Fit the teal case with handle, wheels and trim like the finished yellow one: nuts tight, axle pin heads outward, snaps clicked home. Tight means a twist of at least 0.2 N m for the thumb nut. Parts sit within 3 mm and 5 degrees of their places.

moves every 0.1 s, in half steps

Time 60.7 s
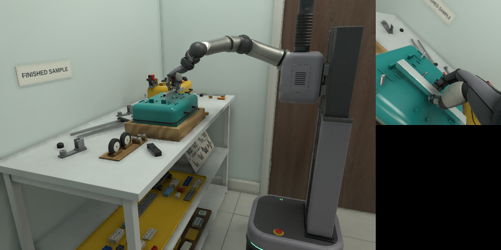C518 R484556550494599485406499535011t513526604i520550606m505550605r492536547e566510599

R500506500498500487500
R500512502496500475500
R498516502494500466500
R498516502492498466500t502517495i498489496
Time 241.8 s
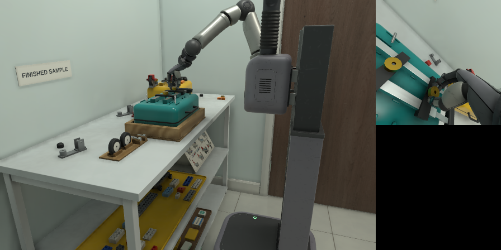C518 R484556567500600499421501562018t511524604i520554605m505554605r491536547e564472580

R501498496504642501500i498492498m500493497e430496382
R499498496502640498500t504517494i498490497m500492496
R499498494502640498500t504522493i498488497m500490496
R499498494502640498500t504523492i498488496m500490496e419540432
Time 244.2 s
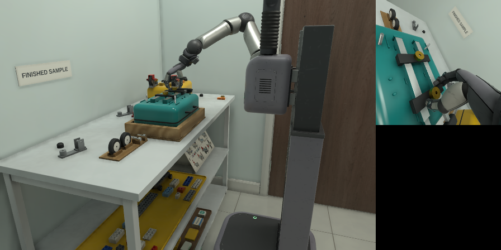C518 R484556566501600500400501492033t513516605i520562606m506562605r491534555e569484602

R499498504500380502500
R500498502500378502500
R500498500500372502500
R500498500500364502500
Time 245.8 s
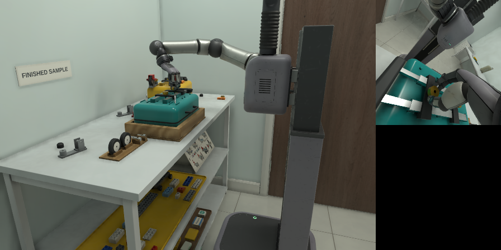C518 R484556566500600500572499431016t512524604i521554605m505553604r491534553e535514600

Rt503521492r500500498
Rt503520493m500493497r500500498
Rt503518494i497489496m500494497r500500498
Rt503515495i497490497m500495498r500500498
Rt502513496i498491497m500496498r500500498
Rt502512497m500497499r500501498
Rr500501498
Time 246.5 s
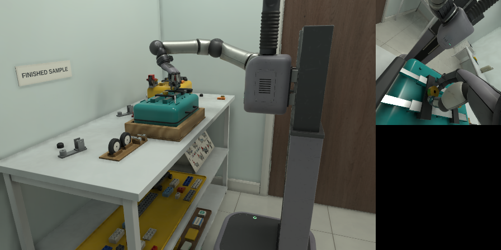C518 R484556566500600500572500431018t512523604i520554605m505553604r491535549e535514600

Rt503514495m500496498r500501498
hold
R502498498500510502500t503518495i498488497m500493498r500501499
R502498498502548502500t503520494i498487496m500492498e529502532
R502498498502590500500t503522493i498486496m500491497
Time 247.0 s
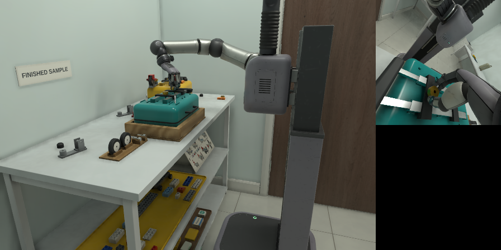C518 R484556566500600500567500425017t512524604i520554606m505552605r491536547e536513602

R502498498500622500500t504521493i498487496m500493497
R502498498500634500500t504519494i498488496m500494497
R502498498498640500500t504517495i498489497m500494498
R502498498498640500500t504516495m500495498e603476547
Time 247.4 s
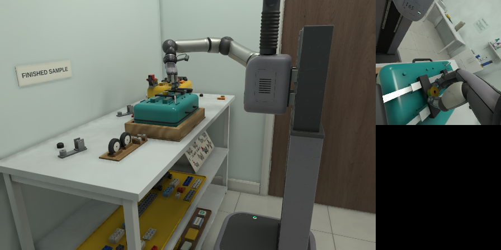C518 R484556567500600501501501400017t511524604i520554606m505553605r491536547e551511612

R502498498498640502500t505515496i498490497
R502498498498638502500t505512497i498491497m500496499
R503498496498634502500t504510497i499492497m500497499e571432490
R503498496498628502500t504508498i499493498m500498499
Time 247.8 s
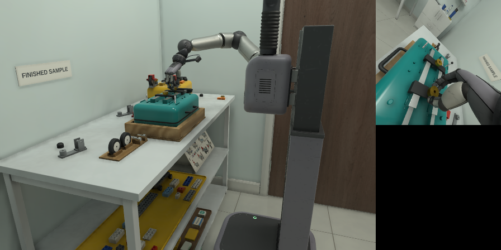C518 R484556567500600501429501429018t512523604i520554606m505553605r491536547e565504615

R501498494500624502500t504509498e533374421
R503498494500622502500t504514496i498491497m500496498
R503498496500626502500t505520494i498489496m500493498
R502498498500632502500e485378326
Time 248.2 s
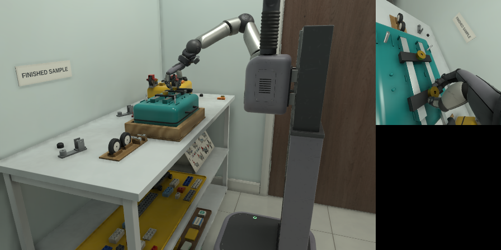C518 R484556566501600500400501492017t511523604i520553605m506553605r491536547e569482599

R502496500502638502500t507521493i498488496m499492497
R502496500502640502500t507519494
R500498500504642501500t506517494i498488496m499493497e443472354
R500498498502642500500t505516495m500495498
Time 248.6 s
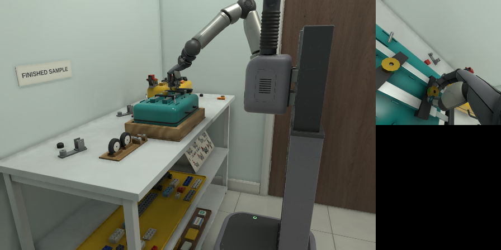C518 R484556566500600499418501557017t513524604i520554606m505553605r491536547e562470572

R500498498502642500500t504515496i498489497e425514397
R500498498502640500500m500497499
R500498498502640498500t503515496i499490497e419540432
R501498496502640498500t503514496i499491497m500498499
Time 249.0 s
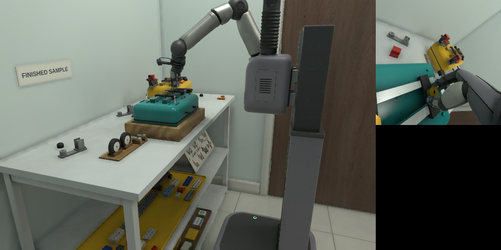C518 R484556567499600499494501600018t513522605i520553606m505552605r491536547e550473557

R501498496500640498500t502507499i499496499m500499500e418556469
R501498496500640498500t501500500i499500500m500499500
R501498496500616498500t501498500i499501500m500501500
R501498496500574498500t501498500i500503500m500503500
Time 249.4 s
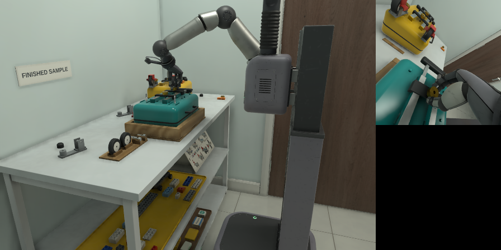C518 R484556567499600500566501575021t512520605i519554606m505553605r491536547e538482553

R500498498500510498500t501497500i500504500m500504500e493508503
R500498498500444500500t501494500i500508500m500507500r500499502
R502498498502398500500t500496500m500506500r500499504e552456503
R502498498502372500500i500504499r500499504
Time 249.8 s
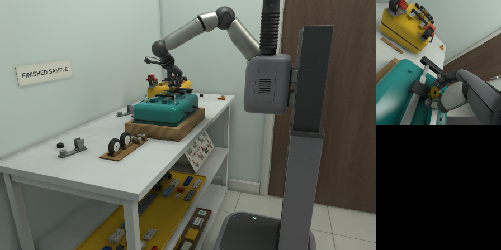C518 R484556567499600500561501579031t513516605i519561606m505559605r491535548e540481553

R502498498502362500500t499500499m500502500r500499505
R500498498500360500500r500499504e580450541
R500498498500360500500t500501500r500499503
R501498496500360500500e578470577
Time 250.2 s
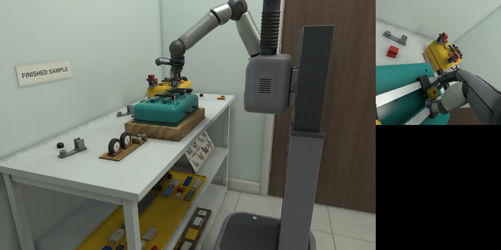C518 R484556567500600500478500598034t513516604i519563605m505562605r491534554e553472558

R501498496502360500500r500500501
R501500496500360500500e568498616
R501500496500362500500
R500500498500364500500e551546658
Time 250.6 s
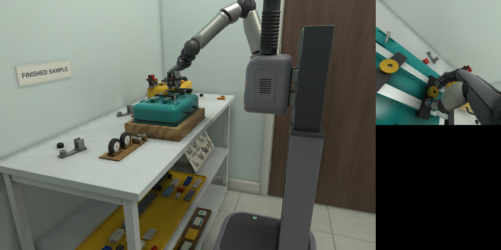C518 R484555566501600500414501552033t513517605i519563605m505562605r491534555e564471575

R500500498500368502500e540578674
R500500500500374502500e527612676
R500500502500380502500
R499498504502382502500
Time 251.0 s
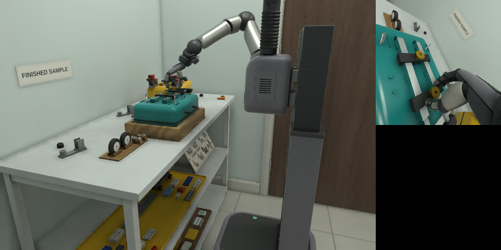C518 R484556566501600500401501489033t513517605i519563605m505562605r491534555e569486603

R500498502502380502500
R500498502500374502500
R500498500500366502500
R500498500498362502500
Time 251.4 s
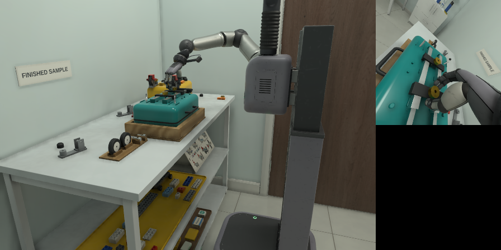C518 R484556567501600501437501422033t513517605i519563605m505562605r491534555e564504615

R500498498498360502500e411552484
R501498496498358502500
R501498496498358502500t500502500i501499500m500499500
R501498496498358500500t500505500i501491500m500495500
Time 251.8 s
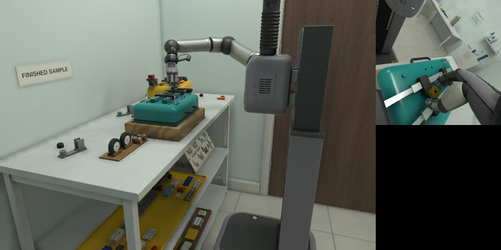C518 R484556567500600501512501401033t513517605i520563605m505562605r491534555e548512611

R501498496500360500500t500505500i500490500
R503498496500392500500t500505500i500496500m500495500
R503498496500436500500t500505500i500497500m500495500
Rt500505498i499497499m500498499
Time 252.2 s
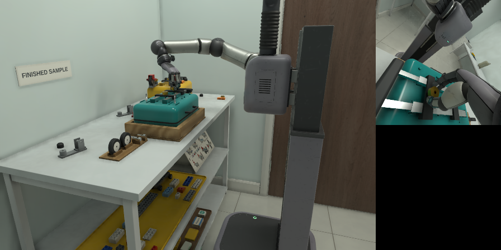C518 R484556566499600500567500426022t513522605i520556605m505556605r491534555e536513601

Rt501515495i499493498m500495497r500500498
Rt501522492i498490497m500492496
Rt501524491i498489496m500490496r500500497
hold
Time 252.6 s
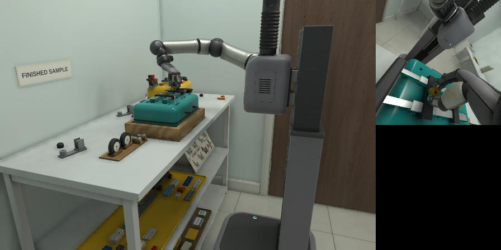C518 R484556567500600500572500431017t514524604i519554605m505555604r491534553e535513600

Ri499488496m500489496r500500498
Rr500500498
Rt501523491m500490496r500500498
R501498496500498500500
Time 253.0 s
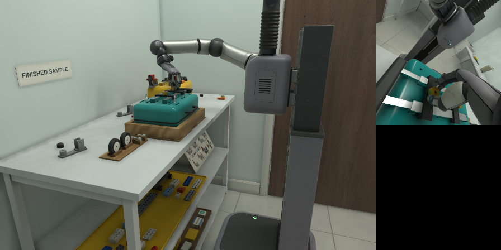C518 R484556567500600500572500431017t514524604i520553605m505554604r491534551e535513600

Rt501522492i498490497r500501498
Rt500521492m500491496r500501498
Rt500520493m500491497r500501498
R502498498500514500500t500519493i498491497m500492497
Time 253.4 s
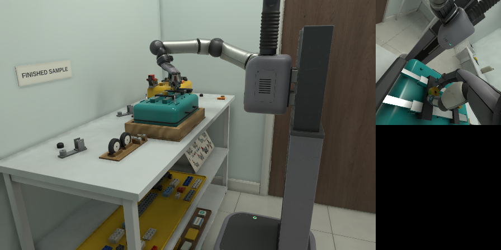C518 R484556567500600500573500431017t514524604i520553605m505554604r491535548e535513600

R500498498502554500500t500518494r500501499e532504534
R502498498502596500500t500519494i499491497m499492497r500501499
R500498498500624500500
R500498498498636500500t502520493i499490497m499490496
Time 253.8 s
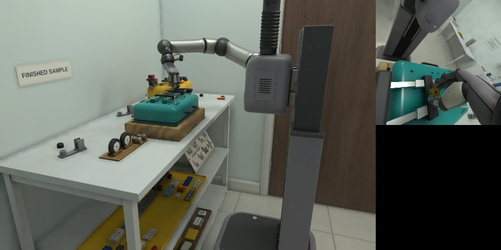C518 R484556567500600501528501404017t512525604i521553605m505555605r491536547e543513607

R500498498498638500500t503522492m500489496
R498498498498640502500i498489497
R498498498500640502500e596464530
R498498498498638502500t503520493i497490497
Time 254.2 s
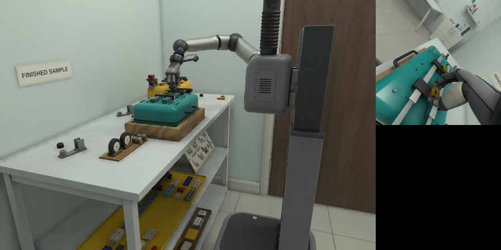C518 R484556566500600501451501413016t512525604i521553605m506556605r491536547e559508615

R500498498498632502500t504518494i497491497m499490496
R500498498498628502500t504516494i498492497m499491496
R500500498500624502500t503515495e531366408
R500498500500622502500m500492497
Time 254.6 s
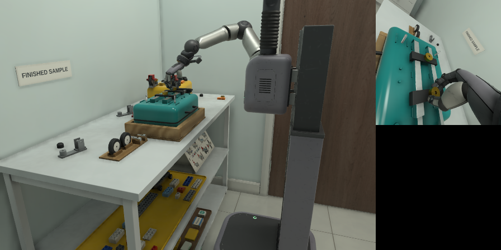C518 R484556566500600500405500468017t512524604i520552605m505555604r491536547e568493609

R502498500500624502500t503520493i498491497m500490497
R502498502500630502500t504524491i498489496m500488495e484380310
R502498502502634500500i498488496
R501498504502638500500t505524491
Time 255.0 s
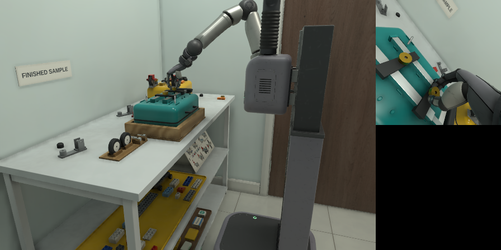C518 R484556566501600499405501530016t512525604i520553605m506555605r491536547e567472581

R502498502502624500500t505523491i498489496
R500498500502596502500t504522491
R502498500502570502500t503520493i498490497m499490496e468504441
R502498498502554500500t503519493
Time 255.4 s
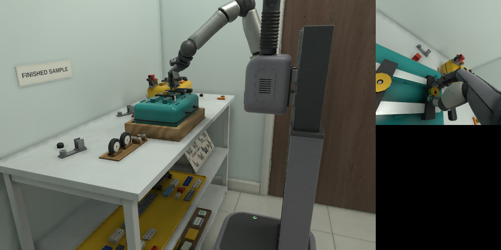C518 R484556566499600500442500582017t514525604i520553605m506555605r491536547e560469562

R502498498500548500500t503518494i498491497
R502498498500546500500t502517494m499491497
R502498498500562500500t502516495i498491497m499492497
R502498498500590500500e447526466
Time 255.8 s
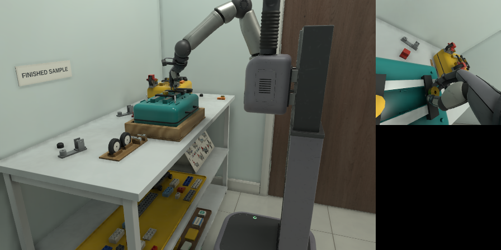C518 R484556566499600500465500594017t514525604i520553605m505555605r491536547e556471556

R502498498500616500500e428540481
R502498498498632500500e417550497
R502498498498638498500t501509498i499495499m500496499
R503498496500638498500t500499500i501500500m501500500e422558502
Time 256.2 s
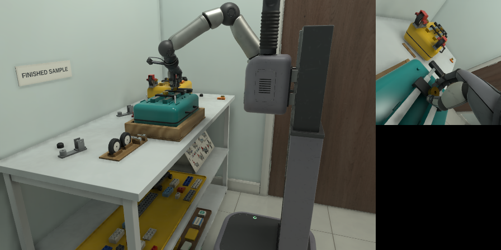C518 R483556567499600499544501590018t514524604i520554605m505555605r491536547e543478554

R503498494500614498500t500499500i500502500m500502500
R501498494500572498500t500498500i500503500m500503500
R501500494500508500500t500496500i499503500m499503500
R501500496500444500500t500493500i499507500m500506500r500499502
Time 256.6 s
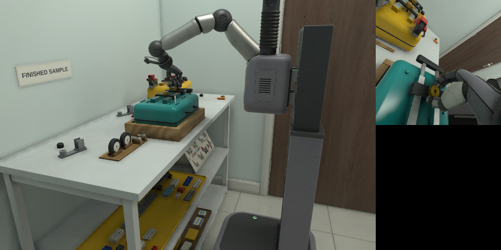C518 R483556566500600500571500570025t514521604i520558606m504559605r491536547e536484554

R502498498502396500500t499495500r500498505e553456499
R502498498502372500500m501502500r500498505
R502498498502362500500i500501500r500499505e576446528
R500498498500360500500t499499500r500500504
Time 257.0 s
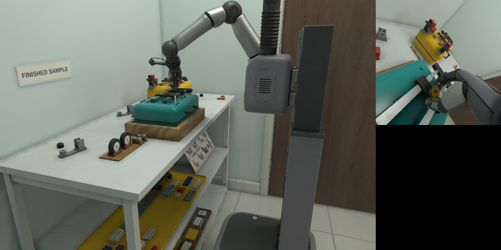C518 R483556566500600500508500600033t513517604i520563606m505563605r491534553e545476555

R500498498500360500500i500499500
R500498498500360500500e579470577
R503498496502360500500
R501498496500360500500e568500616
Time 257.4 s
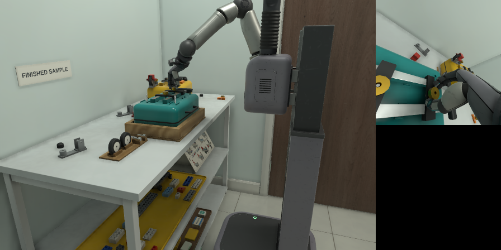C518 R484556566500600500434500575033t513516604i520562606m505563605r491534555e558471567

R501500496500362500500
R500500498500364500500e550548653
R500500498500368502500e538582670
R500500500500374502500
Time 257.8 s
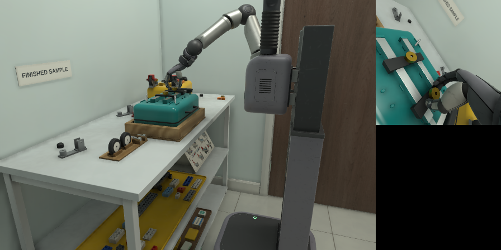C518 R484556566501600500400501507033t513516604i520562606m505563605r491534555e567477590

R500500502502380502500
R500498502502382502500
R500498502502380502500
R500498502500374502500
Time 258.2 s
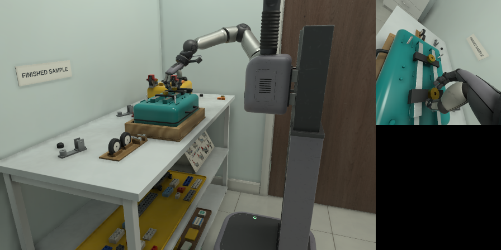C518 R484556566501600501418501443033t513516604i520562606m505563605r491534555e567496612

R500498502500366502500
R500498500498362502500e424574507
R501498496498358502500
R501498494498358502500
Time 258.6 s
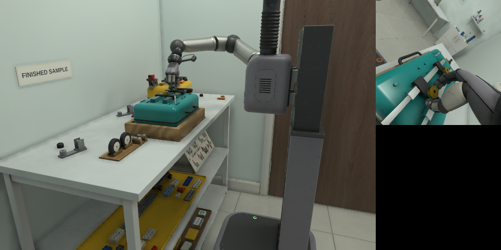C518 R484556567500600501482501402033t513516604i520562606m505563605r491534555e556510614

R501498496498358500500t500502500i500497500m500498500
R501498496498358500500t500505500i500494500m500495500
R501498496500360500500i500494500m500495500
R503498496500392500500t500505500i500494500m500495500e429512440
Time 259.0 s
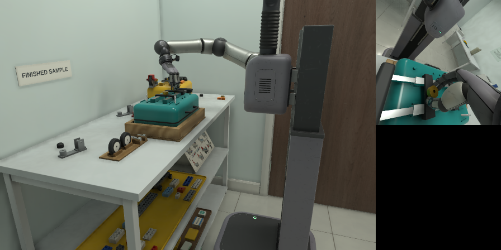C518 R483556566499600500558501419024t513521604i520557606m505558605r491534555e540513605

R503498496500436500500t500504500m500495500
Rt500501500i500497499m500498500
Rt501515496i499491497m500494498r500500499
Rt502528489i498485494m499489494r500500498
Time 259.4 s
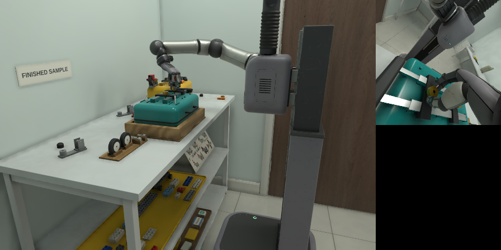C518 R484556566500600500572500431019t513523604i520555605m505554605r491534555e535514600

Rt503534484i497482493m499486493
Ri497482493r500500498
Ri497481493m500486494r500500498
Rr500500498
Rt502530487i498482494m500487495r500500498
Rt502526489i498484494m500489495r500500498
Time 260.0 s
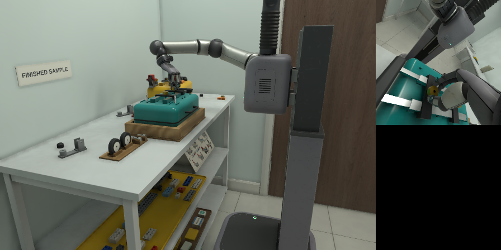C518 R484556566500600500572500431017t513524604i520554605m505553605r491534551e535514600

Rt501522492i498486496m500492497r500501498
Rt500516495i498489497m500494498r500501498
Rt500512497i499492498m500496499r500501498
R500498498500512500500t499508498i499494498m500498499r500501498
R500500498500552500500t499507498i499495498m500499499
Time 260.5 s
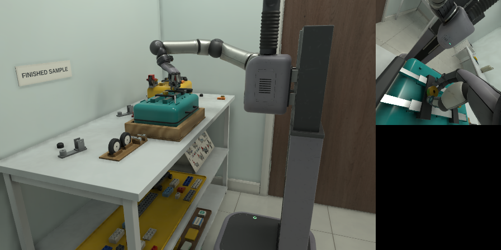C518 R484556566500600500571500430019t513522605i520554606m505554605r491536548e535514600

R500500498500594500500
R500498498500624500500t501512497i499492498m500496499
R500498498500636500500t503521493i498488497m500492497r500500501e597490568
R500498498500640500500t505530487i497483494m499487494
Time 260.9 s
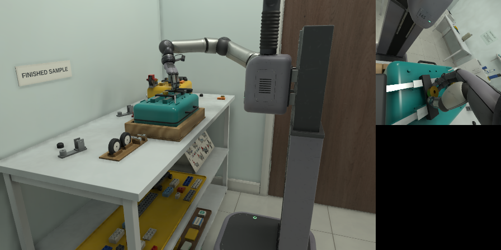C518 R484556566499600501519501402018t511523604i521554605m505554605r491536547e547512610

R501498496498640500500t505529488i497484494
R501498496498640502500t505526489i497485494m500489495r500500499
R499498496498638502500t506525490i497486495m500490496
R499498496498632502500t506522492i496488496m500491497
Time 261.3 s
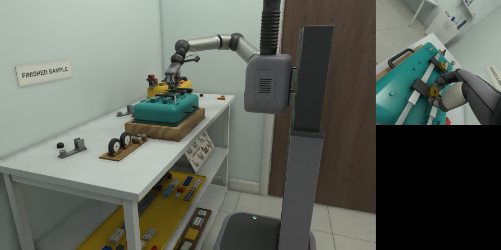C518 R484556567500600502451502413016t510524604i522553605m505553604r491536548e563506615

R499498494498626502500t506518494i497490497m500494498
R499498494498624502500t506516495i497491497m500495498
R499498494498622502500t505514496i498492498m500496499
R501498496500626502500t505513497i498493498e499362337
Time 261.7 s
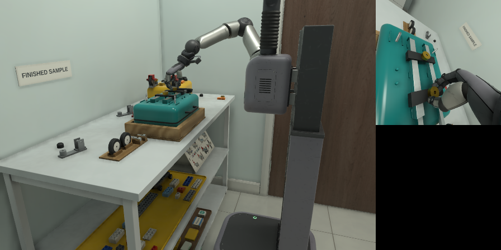C518 R484556566501600501405501468017t511523604i520553605m505553605r491536547e568486604

R500498498500630502500
R500498500502634502500t506514496i498491497m500495498
R500498500502638502500m500494498e455450331
R498498498502640502500t505514496i498490497
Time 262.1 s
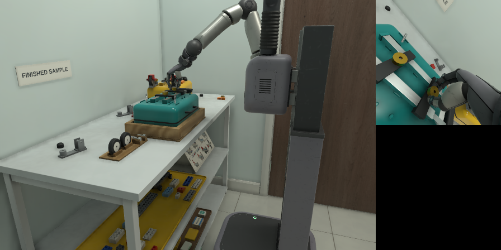C518 R484556566501600500412501548018t513523604i520555606m505554605r491536547e565470575

R499498496502640502500t504518494i498488496m500493497e435502378
R499498496502640500500t503520493
R499498496500640500500e421532421
R499498494500640500500t502520493i498488496e416542448
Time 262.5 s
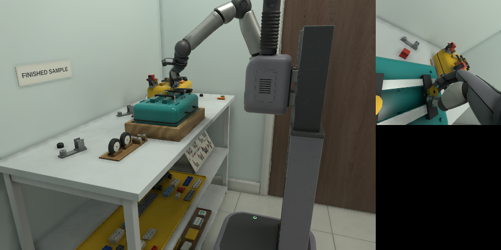C518 R484556567500600500474500597017t514523604i520554606m504553605r491536547e554472557

R499498492500640500500e413552484
R501498494498640500500t501510497i499494498m500497498e416558505
R501498494498640498500t501500500i500499500m500499500
R501498494498616498500t501498500i500501500m500501500
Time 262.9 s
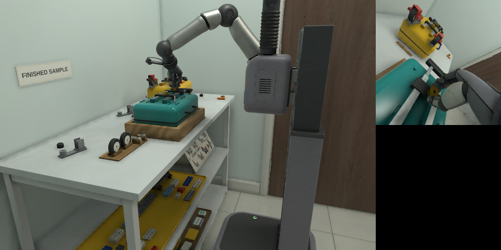C518 R484556567499600500552501585019t513523604i520555606m504554605r491536547e540481555

R503498494500572498500t501497500i500503500m500502500
R503500496500508500500t501496500i499503500m500503500e495504505
R504500499500444500500t500494500i499507499m500506500r500499502e526476505
R502500500500396500500t500496500i500505499m501506500r500499504
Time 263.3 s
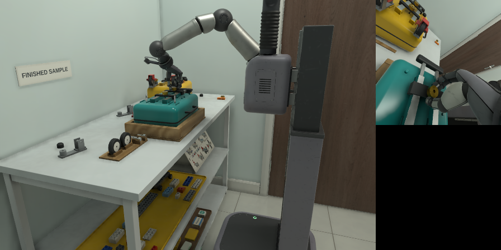C518 R484556566500600500572500570025t514519604i520558606m504556605r491536547e537483555

R502498498500372500500t499498500i500503500r500499504e567448512
R500498498502362500500m501502500r500499505
R500498498502360500500r500499504e579452545
R500498498502360500500r500499504
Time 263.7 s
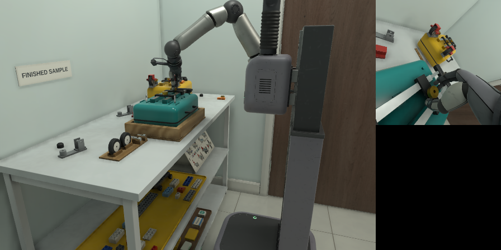C518 R484556567500600500498500600033t513516604i520563606m505562605r491534553e549475558

R501498496500360500500e579472581
R501498496500360500500
R503498496500360500500e568502616
R503500496500362500500
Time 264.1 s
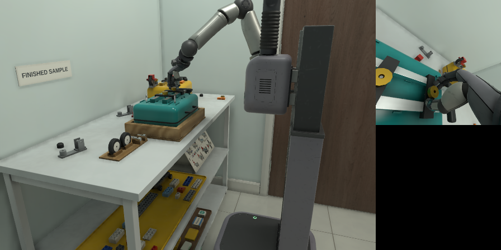C518 R484556566500600500427500568033t513516604i520563606m505562605r491533556e561471573

R500500498500364500500e553548648
R500500498500368500500e540582662
R500500500500374502500
R500500502500380502500
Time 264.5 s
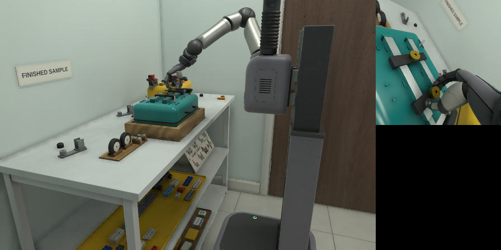C518 R484556566501600500400501498033t513516604i520563606m505562605r491533556e568482598

R500500502502380502500
R500498502502380502500
R500498502500374502500
R500498502500368502500
